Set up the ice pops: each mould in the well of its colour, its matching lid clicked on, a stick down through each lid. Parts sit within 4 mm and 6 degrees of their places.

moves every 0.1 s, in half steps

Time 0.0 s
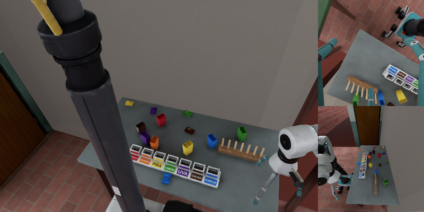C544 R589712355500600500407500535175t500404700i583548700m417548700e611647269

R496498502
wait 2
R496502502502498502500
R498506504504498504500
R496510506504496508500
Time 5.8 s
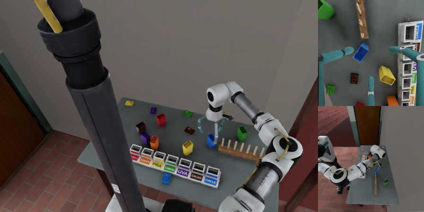C544 R551745445500600499414499448094t500448700i547527700m454527700e592674367

R504550534504520498500t500511500i490494500m510494500
R501530516t500503499i496498499m504498499
Rt500508499i490494499m510495499
Rt500501500i499500500m501500500
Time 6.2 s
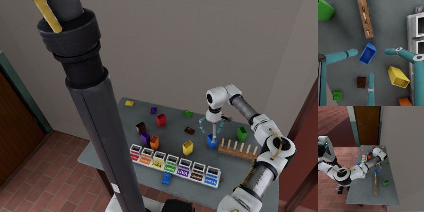C544 R552752450500600500410500456072t500457699i537521699m464521699e590677369

Rt500505500i495497500m505497500
Rt500499500i502501500m498501500
Rt500499500
R498508502t500504500i496498500m504497500
R500526504498498502500i496498500m504497500
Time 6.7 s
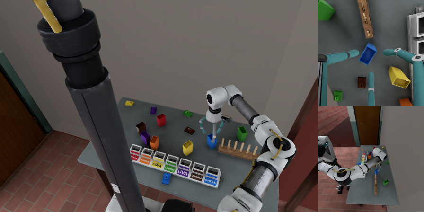C544 R552752450500600501410501456066t500460699i534520699m466520699e590677369

R500542506i496498500
R498550504t500504500i496498500m504498500
R498544502t500504500i496498500
R496534498t500504500i496498500m504498500
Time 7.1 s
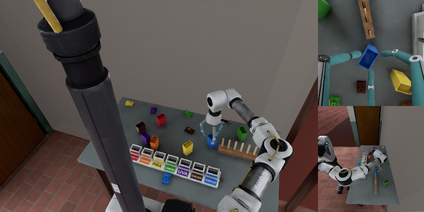C544 R552760451499600499411499455053t500467699i529517699m471517699e589681370

R496520500t500504500i496498500m504498500
Rt500504500i496497500m504498500
Rt500504500i496497500m504498500
R498498498t500504500i496498500m504498500
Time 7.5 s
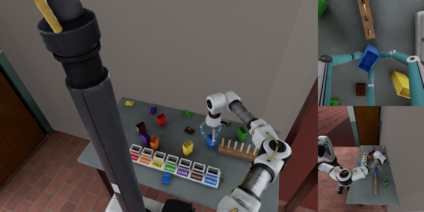C544 R552763451499600500411499455043t500472699i524514699m476514699e588682370

Rt500499500i496498500m504497500
Ri501500500
Rt500502500i499498500m501499500
Rt500508499i494496498m505496498
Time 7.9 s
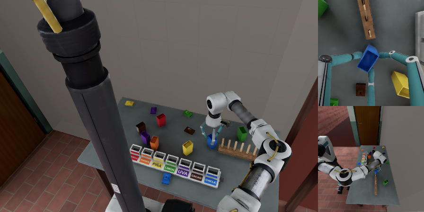C544 R552763451500600500411499455041t500471699i523514699m479513699e589682370

Rt500512497i488492496m511493496
Rt500512497i487491496m513491496
Rt500513497
Ri493492498m507491497
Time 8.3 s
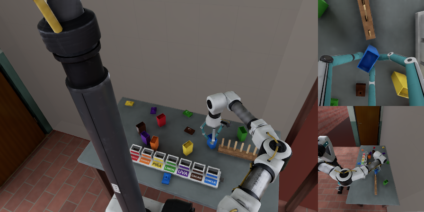C544 R552763451500600500411499455032t500473699i516512698m485512698e589682370

Rt500512497m506490497
Ri495491498m505490497
R498494500
R498478500500496500500i491492497m508493497
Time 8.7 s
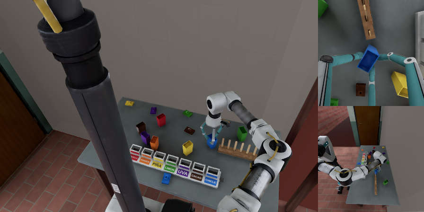C544 R552763451500600500411499455032t500473699i516512698m484512698e589682370

R496454500500492500500
R496424498500484500500
R496398498500478500500e504448500
R496378494500472500500i494491497m507491497
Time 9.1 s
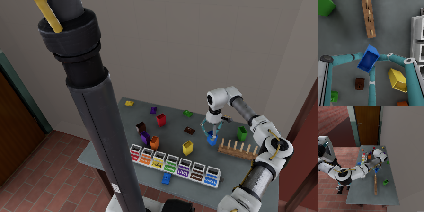C544 R552753451499600500414499449031t500473699i514512698m485512698e589678370

R497368488500470500500
R494374462500470500500
R492390433500470500500
R488428401500470500500
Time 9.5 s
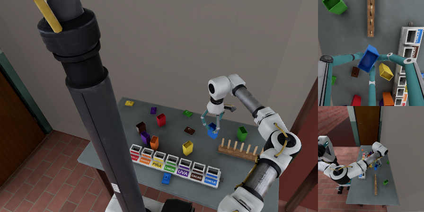C544 R552733446499600500424499435030t500473699i515512698m486512698e592668367

R485466381500470500500
R482506371498470500500
R482530369498470500500
R481548373498470500500m505491497
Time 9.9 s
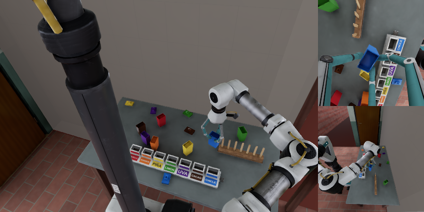C544 R550731427500600500436500423030t500473699i515512698m486512698e602668355

R483556379498468500500
R484560391498468500500
R488558405498468500500i495490497e531524442
R490552429500470500500
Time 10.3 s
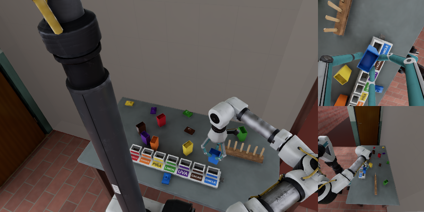C544 R548741409500600500451500413030t500473699i515512698m485512698e608673344

R491542449500472500500
R494526472500480500500
R495512486
R496502496498496500500
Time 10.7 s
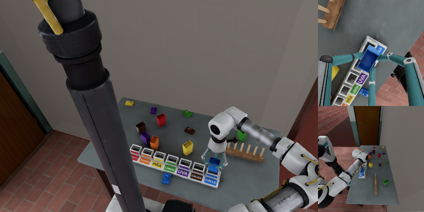C544 R547747402500600500462500407030t500473699i515512698m486512698e610674340

hold
Rm505490498
hold
R498506500502500498500
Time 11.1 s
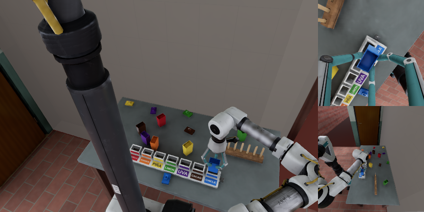C544 R547747402500600499463499407030t500472699i515511698m485511698e610675341

R498520502506500496500
R498536502506500494500
R496544502
R496546500i496490498m505491497
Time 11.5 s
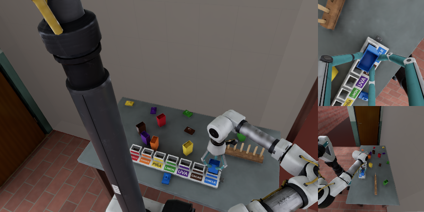C544 R547752403502600502463503407030t500472699i515511698m485511698e610676341

R496542500
R498534500502500500500
R498526498
R498516498
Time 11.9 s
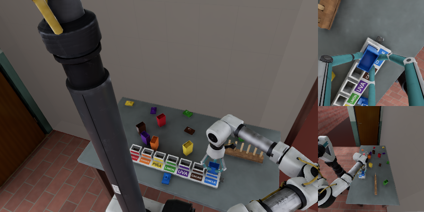C544 R547758403502600503463503407030t500472699i515511698m486511698e610679341

hold
Rm504490498
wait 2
Rt500507499i498495499m502495499
R498498500t500501500i500500501m501500500
R498496500t500499500i501501500m499501500
R498492500t500499500i502501500m498501500
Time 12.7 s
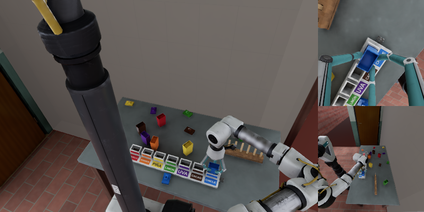C544 R547759403502600503463503407033t500471700i516512699m485512698e610680341

R496478500t500498500m498500500
R500458502500502500500t500498500i503501500m497501500
R515438521500514500500t500492499i511505500m489505500
R537428546500526500500t500487500i516508501m483508501
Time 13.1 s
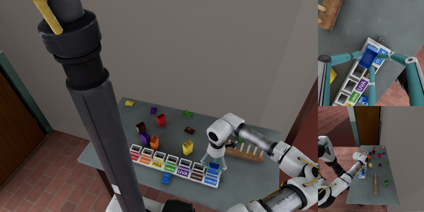C544 R548754403502600503461503408043t500466699i521514699m480514698e610678341

R562434576498538500500t500490500i514507501m485506501e497468510
R577446595498542502500t500497500i508503500
R588460605498544502500m496501500
R592468610500544500500t500502500i502500500
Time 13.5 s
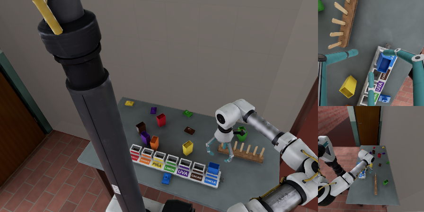C544 R559745417502600501442502419069t500458699i535520699m465520699e609674344

R594476610500544500500
R594482612502544500500
R593488614502544500500
R593496614502544500500
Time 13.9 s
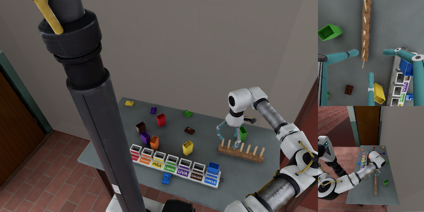C544 R575742436501600500424501436070t500459699i536521699m464521699e604673352

R594504612500544498500
R592516610500546498500
R582530599502546498500
R571544584502546498500
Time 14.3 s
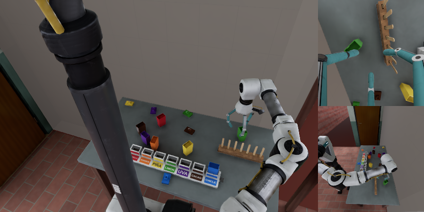C544 R590744454500600499410499457070t500459699i536521699m464521699e594673365

R551552557502544498500
R530550534502542498500
R513536515502530498500
hold
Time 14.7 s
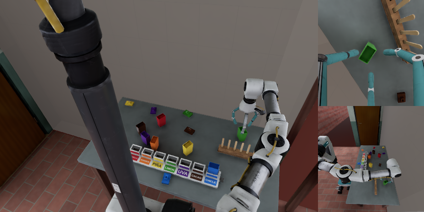C544 R597752462500600499402499479070t500459699i536521699m464521699e586677373

hold
hold
hold
R498518498t500503500i498499500m502499500
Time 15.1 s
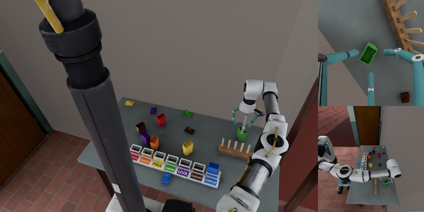C544 R597753462500600500402500482070t500459699i536521699m464521699e585677373

R500536500t500505500i496498500m504498500
R500552500t500505500i496498500
R500550500t500505500i496498500m504498500
R498540498t500505500i496498500m504498500
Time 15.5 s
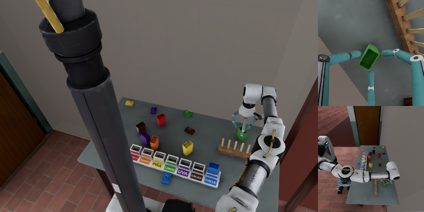C544 R598761462500600500402500482058t500466699i531518699m469518699e584680374

R496526498t500505500i496497500m504498500
R496512498t500505500i496497500m504498500
Rt500505500i496497500m504498500
Rt500505500i496498500m504498500
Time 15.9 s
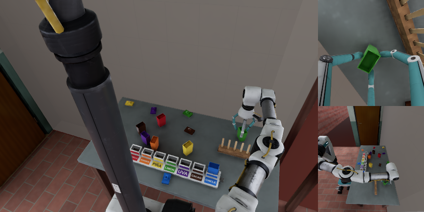C544 R598764463500600500402500482046t500472699i526515700m474516699e584682374

Rt500505500i495498500m504498500
Rt500501500i495498500m504497500
Rt500502500i498498500m501498500
Rt500506498i495495498m506495498
Rt500512497i491493497m511493497
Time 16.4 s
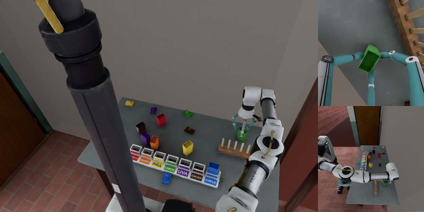C544 R598764463500600500402500482041t500474700i522514700m476515699e584682374

Rt500513496i489492496m512492496
Rt500513497i489491497m510491497
Ri491490497m506491498
Rt500512497i492490497m506490498
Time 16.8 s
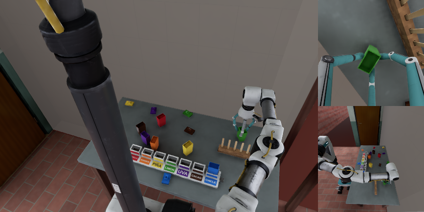C544 R598764463500600500402500482035t500475699i519513699m481514698e584682374

hold
Ri494489497m505491498
hold
hold
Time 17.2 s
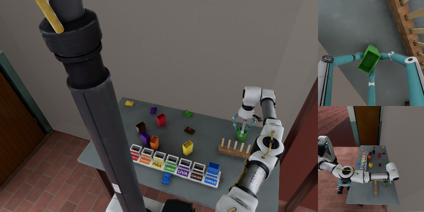C544 R598764463500600500402500482035t500475699i519513699m481513698e584682374

R496494496
Ri495489497m504490498
hold
hold
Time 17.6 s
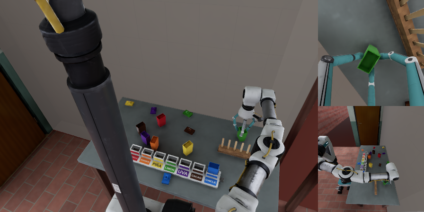C544 R598764462500600500402500482035t500474699i519512699m481513698e584682374

hold
R496476498500494500500i496489498m503490498
R496452498500490500500
R496416496500482500500
R490390493500478500500
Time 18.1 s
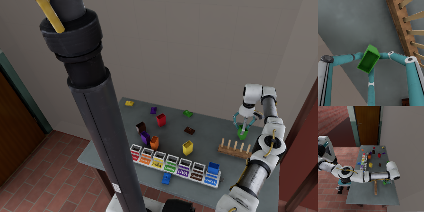C544 R598759462500600500403500477035t500474699i519512699m480512698e585680373

R471376486500474500500
R445376477500472500500
R414394467500472500500
R390412457500472500500
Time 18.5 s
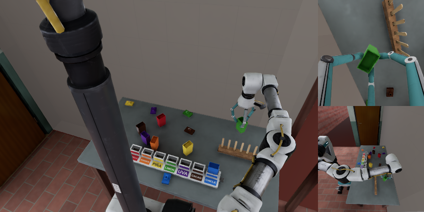C544 R591739460500600500407500463035t500474699i519512699m480512698e589671370

R375436453500472500500
R367452450498472500500
R363466448498472500500e509484488
R361476448498472502500
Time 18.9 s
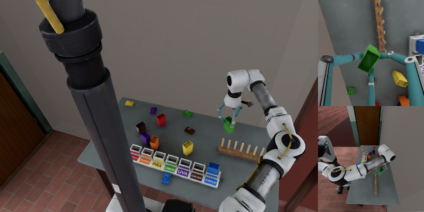C544 R571731452501600500414501448035t500474699i519512699m480512698e593667366

R359484446498472502500
R359492446500472502500
R357498445500472502500
R359502448500472502500
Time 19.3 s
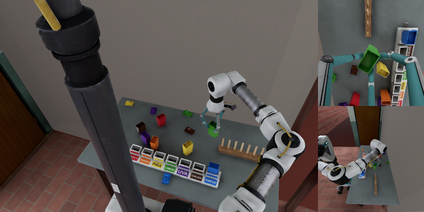C544 R548729444500600501424501436035t500474699i519512699m480512698e592666367

R359508448498472500500
R359514448498472500500
R361522448498470500500
R361528448500472502500
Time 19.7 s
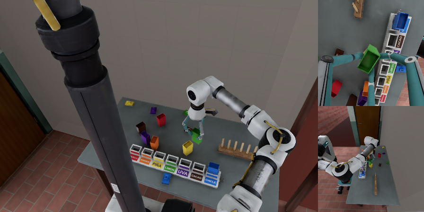C544 R526731436501600500435500424035t500474699i519512699m480512698e586667372

R365534448500472502500
R369542450500472502500
R380552455500472500500
R398558460500472500500
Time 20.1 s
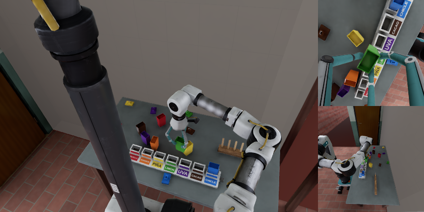C544 R504738428500600500448500415035t500474699i519512699m480512698e578671379

R428556472500472500500
R455552481500472500500
R477534491500480502500
hold
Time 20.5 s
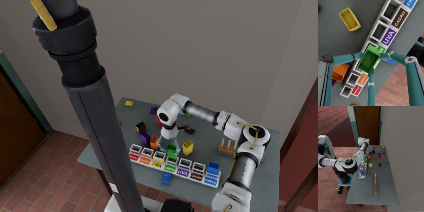C544 R495747424500600500461500408035t500474699i519512699m480512698e573676382

R496504498
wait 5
R498498500
hold
R498500500
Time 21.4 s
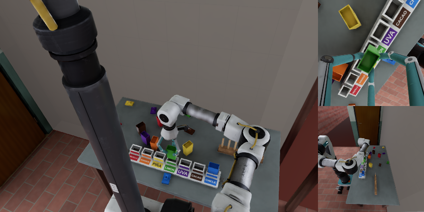C544 R495748424499600500463500407035t500474699i519512699m480512698e573676382

hold
hold
hold
R496512498502500498500
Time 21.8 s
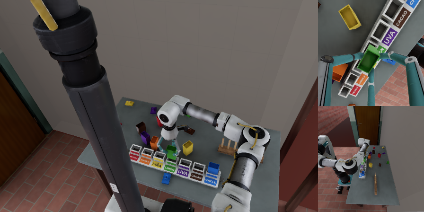C544 R495748424499600500463500407035t500474699i519512699m480512698e573677382

R496528498504500498500
R496542498
R496546498
R498544498502500498500
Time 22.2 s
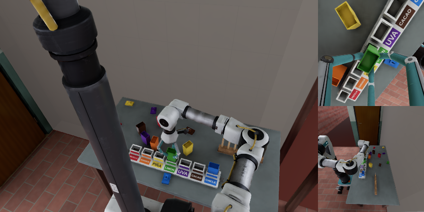C544 R495755424500600502463502407035t500474699i519512699m480512698e573679382

R496540498
R496532498
R496522498
R498512498
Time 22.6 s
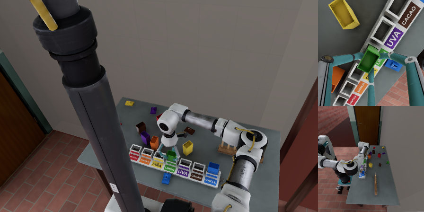C544 R495760424501600502463502407035t500474699i519512699m480512698e573682382

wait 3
Rt500507498i498495499m501495499
Rt500501500i500500501m500500501
R498496500t500499500i501500500m499501500
R498492500t500499500i502501500m498501500
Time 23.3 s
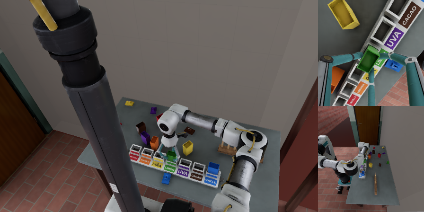C544 R495761424501600502463502407038t500472700i520513699m480513699e573683381

R498480500t500498500
R498464498500498500500t500498500i503501500m497501500
R502450500500488500500t500492500i509504500m492504500
R508444504500476500500t500488500i513507500m487507500
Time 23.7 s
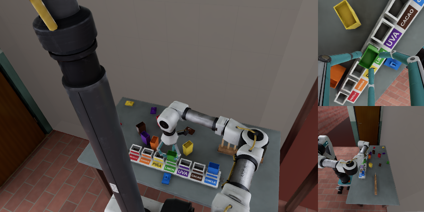C544 R495755424501600502466502406052t500465700i527516699m473516699e573680381

R519448513500466500500t500491500i511506500m489506501
R529456520498460500500
R537468524498456500500
R542474529498454500500m499500500
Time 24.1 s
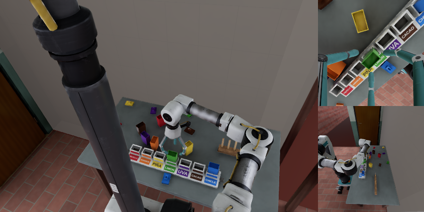C544 R500749427500600502487502401069t500459700i535521699m465521700e575676380

R544482531500454500500
R546486531500454500500
R546492531500454500500
R546496533500454500500
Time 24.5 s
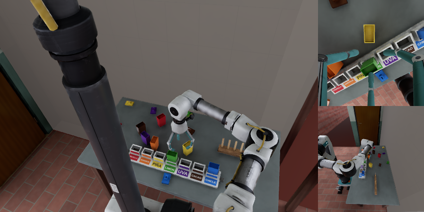C544 R508747433499600501513501401069t500459700i535521699m464521700e579675378

R546502533500454498500
R546506531500454498500
R544514529498454498500
R542520529498456498500
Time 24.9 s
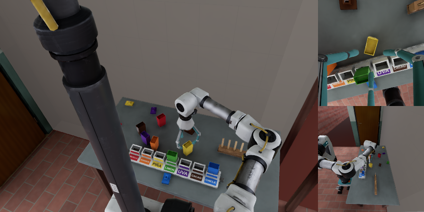C544 R516748438500600500539500408069t500459700i535521699m464521700e581675377

R533528522500456500500
R521532515500458500500
R510524507500468500500
R502512502
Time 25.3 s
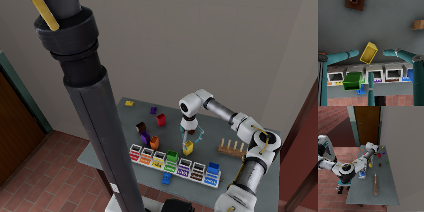C544 R520753440499600499558500418069t500459700i535521699m464521700e581678376

hold
hold
hold
R496518500t500503500i498498500m503498500
R496538500500500498500t500505500i496497500m504497500
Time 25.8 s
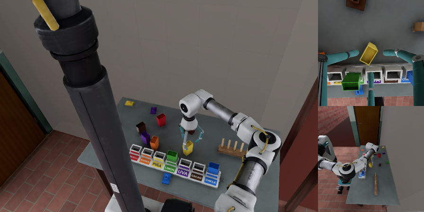C544 R520754441500600500559500419068t500460700i535520699m465520700e581678376

R496554498t500505500m504497500
R498552498t500505500i496498500m505497500
R498540498t500505500i496498500m505498500
R498526498t500505500i496498500m505497500
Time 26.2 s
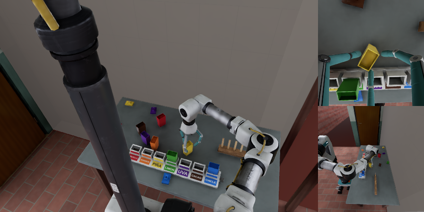C544 R520762441500600499559499419055t500467700i530517699m471517700e580682376

R498514498t500505500i496498500m505497500
Rt500505500i496498500m505497500
R498500500t500505500i496498500m505497500
Rt500506500i496498500m505497500
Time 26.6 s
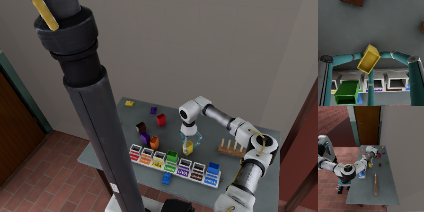C544 R520764441500600500559499419043t500472700i525515699m477514700e580683376

Rt500500499i496497501m501499500
Ri496497500
Rt500499500i495496500
Ri495496499
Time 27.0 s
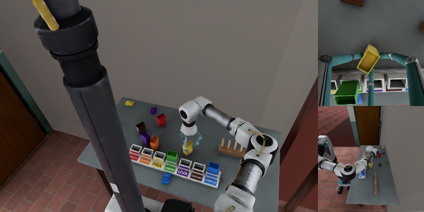C544 R520764441500600500559499419040t500471699i521513700m478513700e580683376

Rt500499500i495496499
Ri499499500
Rt500506498i495497498m507496498
Rt500512498i491494497m512493497
